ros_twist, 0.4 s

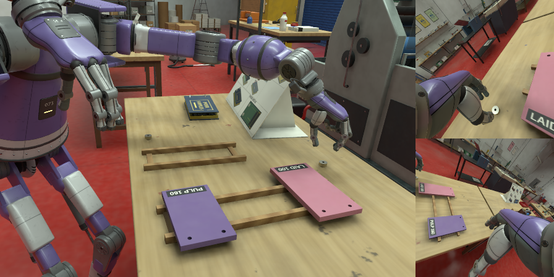R 450 -185 251, 0 0 -100, 100 0 0, 96, tips 15 -12 123, 21 106 124, 4 106 125, -13 107 122. L 722 336 69, 0 0 -100, -96 -27 0, 36, tips 15 -21 124, 24 -72 125, 6 -72 125, -10 -40 66. Base. Camera 849 -490 419, -47 78 -41, 85 52 3

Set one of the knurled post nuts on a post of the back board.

right_twist: {linear: {x: 0.000, y: 0.000, z: 0.000}, angular: {x: 0.00, y: 0.00, z: 0.00}}
right_gripper: {position: 0.096}
right_thumb: {thumb_x: 0.000, thumb_y: 0.000, thumb_z: 0.000}
right_index: {index_x: 0.000, index_y: 0.000, index_z: 0.000}
right_middle: {middle_x: 0.000, middle_y: 0.000, middle_z: 0.000}
right_ring: {ring_x: 0.000, ring_y: 0.000, ring_z: 0.000}
left_twist: {linear: {x: -0.001, y: 0.002, z: -0.019}, angular: {x: 0.00, y: 0.00, z: 0.00}}
left_gripper: {position: 0.036}
left_thumb: {thumb_x: 0.000, thumb_y: 0.000, thumb_z: 0.000}
left_index: {index_x: 0.000, index_y: 0.000, index_z: 0.000}
left_middle: {middle_x: 0.000, middle_y: 0.000, middle_z: 0.000}
left_ring: {ring_x: 0.000, ring_y: 0.000, ring_z: 0.000}
cmd_vel: {linear: {x: 0.000, y: 0.000}, angular: {z: 0.000}}
